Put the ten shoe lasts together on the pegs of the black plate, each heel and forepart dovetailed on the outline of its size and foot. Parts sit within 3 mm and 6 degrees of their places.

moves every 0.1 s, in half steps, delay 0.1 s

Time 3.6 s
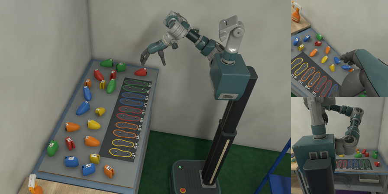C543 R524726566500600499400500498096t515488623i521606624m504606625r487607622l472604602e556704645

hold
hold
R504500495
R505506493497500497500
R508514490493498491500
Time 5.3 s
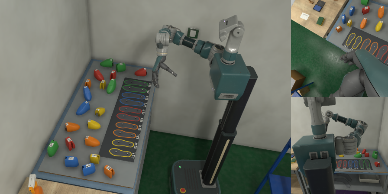C543 R544744552561554442426565482096t515488623i521606624m504606625r487607622l472604602e552733657

R534494489460520428500
R525488494460524424500
R512482502462526418500
R498480512463528414500
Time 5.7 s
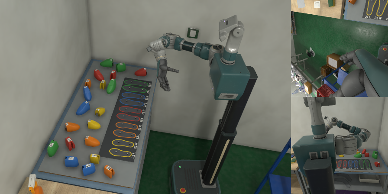C543 R549740549563496423465588467096t515488623i521606624m504606625r487607622l472604602e557751664

R482482521465528410500e553572541
R468488529467530405500
R455500537470530402500
R445514546472530401500
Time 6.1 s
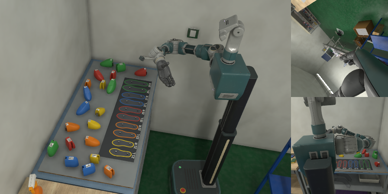C543 R542735555522442421517582445096t515488623i521606624m504606625r487607622l472604602e568766672

R438530552473530399500
R436548558474530397500
R437566562476530397500
R440582565476530397500
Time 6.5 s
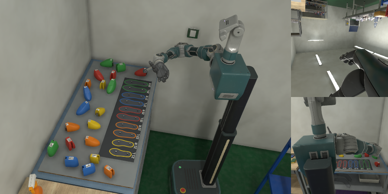C543 R526743569454437438550539423096t515488623i521606624m504606625r487607622l472604602e583778680

R444592565475532399500
R451600563476536404500
R460606562476538408500
R471610562479540411500
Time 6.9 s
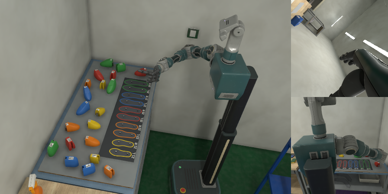C543 R512767585408481465538486408096t515488623i521606624m504606625r487607622l472604602e599784685

R486610557483540417500
R501606549485536424500e553536489
R516602544487532429500e553540483
R532598540491528433500e551536482
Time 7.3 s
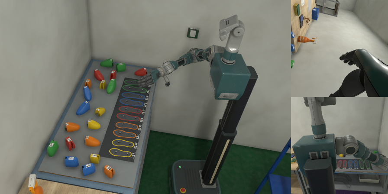C543 R510793599407536491494463407096t515488623i521606624m504606625r487607622l472604602e611791684

R545594535494524436500e551530482
R555588531495520438500e549526482
R565580526496516441500e547522483
R571570522496512445500e546518485
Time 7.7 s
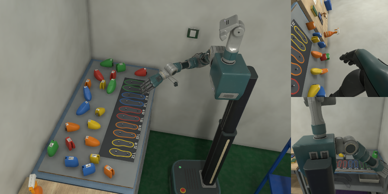C543 R522815608434575502461468413096t515488623i521606624m504606625r487607622l472604602e622798680

R574562519497510450500e543514486
R576554515498508452500e541512487
R574544512497506456500e538508488
R569534508497504463500e536506490
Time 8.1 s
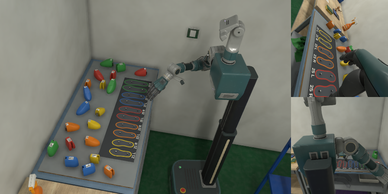C543 R540829612467594503446483418096t515488623i521606624m504606625r487607622l472604602e632802676

R563528508497502467500e531504492
R557522506498502470500e526502493
R550516503501500475500e522500493
R540510502501500481500e519500494
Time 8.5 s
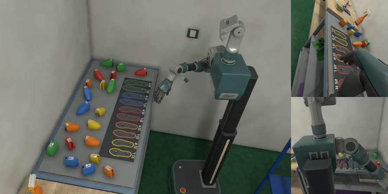C543 R554835614491600501442495419096t515488623i521606624m504606625r487607622l472604602e639803674

R529506502498500487500e516500497
R521504501499500491500e511500500
R511502498500500494500
hold
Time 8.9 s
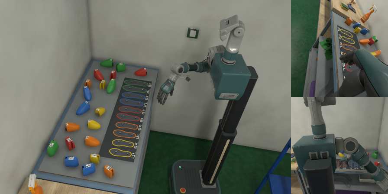C543 R560836614500600500441500419096t515488623i521606624m504606625r487607622l472604602e643803672

R501500498
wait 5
R501500496
hold
R501498496
hold
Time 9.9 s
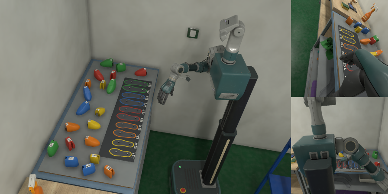C543 R560836614501600500441500419096t515488623i521606624m504606625r487607622l472604602e642804672

hold
B503502504
B510506511
B519512521
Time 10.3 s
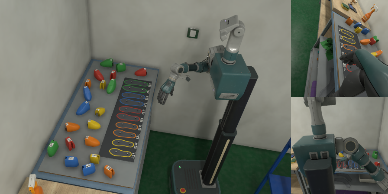C543 R560836613500600500442500419096t515488623i521606624m504606625r487607622l472604602e641804672

B527517531
B535522539
B541527546
B546531552
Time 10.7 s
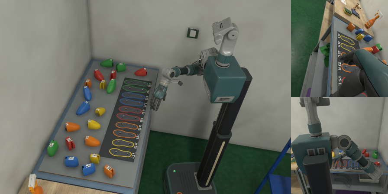C543 R544836596500600500450500413096t515488623i521606624m504606625r487607622l472604602e622804664

B549533557
B551535560
B553537562
B554537563
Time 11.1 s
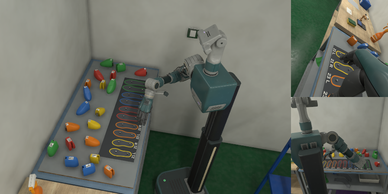C543 R521836563501600500466500406096t515488623i521606624m504606625r487607622l472604602e587804645

B553536562
B551535560
B548533556
B543529550
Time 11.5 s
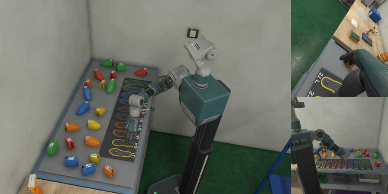C543 R503836523501600500484500401096t515488623i521606624m504606625r487607622l472604602e553804616

B538525544
B531520536
B524515528
B517510519
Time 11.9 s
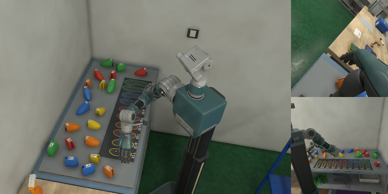C543 R495836495501600500497500400096t515488623i521606624m504606625r487607622l472604602e532803591

B509505510
hold
hold
hold
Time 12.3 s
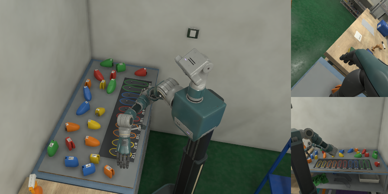C543 R494836489501600500500500400096t515488623i521606624m504606625r487607622l472604602e527803584

hold
hold
hold
hold
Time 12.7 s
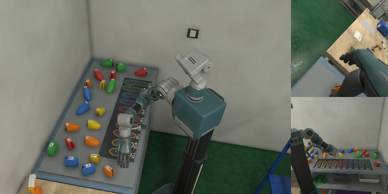C543 R494836489501600500500500400096t515488623i521606624m504606625r487607622l472604602e527804584

hold
hold
hold
Ri501500500r500489501l500498501
Ri502500500m501500500r500458494l502476507
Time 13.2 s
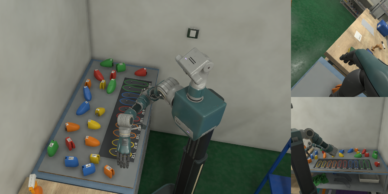C543 R494836489501600500500500400096t515488623i521606624m504606625r487606622l472604602e527804584

Rm502500500r502436467l506446496
Ri502500500m502500500r503448447l507438468
Rr502475456l504462454
Rr501496479l502488463
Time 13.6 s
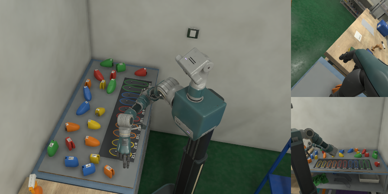C543 R494836489501600500500500400096t515488623i523605624m506606625r490540581l478542587e527804584

Rl500501483
Ri500498501r500501495l501500494
R485506499500496500500t500506501i500491501m500494500
R458514498500492500500t500511501i500486501m500488500
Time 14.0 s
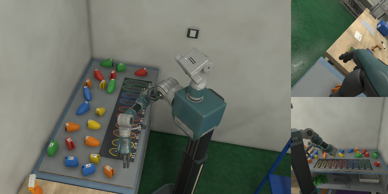C543 R494836489501600500500500400096t515488623i524604625m506606625r490540568l479539560e527804584

R430522498500488500500t500511501i500488500m500488500
R411530498500484500500t500513500i500490499m500488500
R403532499501482503500t500513500i500490500m500488500e442498466
R401532498501482503500t500511500i500495500m500489500
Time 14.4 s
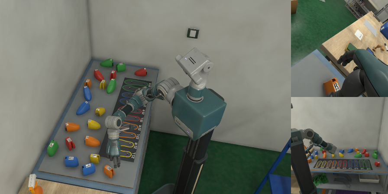C543 R478842489501600500510500401072t515503624i524588625m506591625r490540566l479539559e517802581

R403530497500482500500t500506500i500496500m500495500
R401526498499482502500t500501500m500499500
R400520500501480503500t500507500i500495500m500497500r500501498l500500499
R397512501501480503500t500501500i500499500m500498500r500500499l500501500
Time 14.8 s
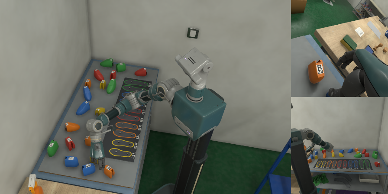C543 R455849489501600501524500403058t515511624i524583625m506584625r490540566l479539559e504802571

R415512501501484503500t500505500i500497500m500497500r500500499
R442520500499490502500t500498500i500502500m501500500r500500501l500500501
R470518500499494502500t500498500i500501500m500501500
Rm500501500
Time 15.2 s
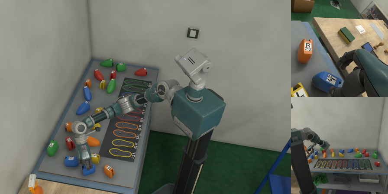C543 R439852489501600500535500406052t515514624i524581625m506581625r490540566l479539560e492800559

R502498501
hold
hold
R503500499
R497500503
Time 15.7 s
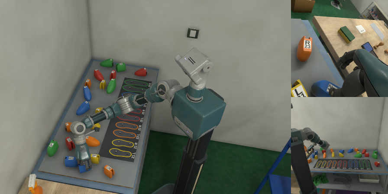C543 R438853490500600500535500406055t515512624i524582625m506582625r490540566l479539560e492800558

R479502518503502499500
R466508530
R477526522
R495540507
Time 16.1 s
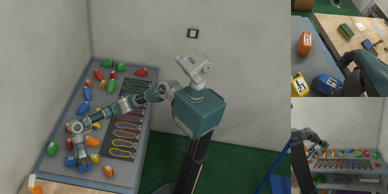C543 R434854493501600501534501406055t515512624i524582625m506582625r490540566l479539560e490798556

R504546499
R505544498t500504500i500497500m500497500
R503534499t500509500i500491500m500491500
R502520501t500512500i500488500m500488500
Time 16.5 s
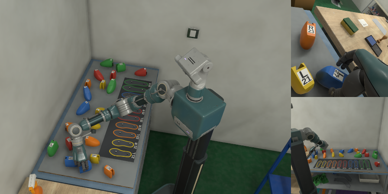C543 R433863494501600501535501406054t515512624i524581625m506582625r490540566l479539560e490800553

R503508499t500511500i500488500m500488500
Rt500510500i500489500m500495500
Rt501508498i499498499m500497498r500500499l500500499
Rt502523494i498493497m500492496r500500497l500500497
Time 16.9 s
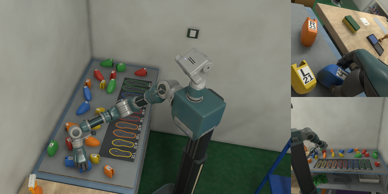C543 R433866494501600501535501406037t515519625i524570626m506572626r490540566l479539560e490801552

R502498501t504535488i498487495m499486494l501500497
R504480499t504535488i498484495m499484494r500500497
R504456499t503535488i498482495m499482494r500500497l501501497
R504424501t503534488i498481495
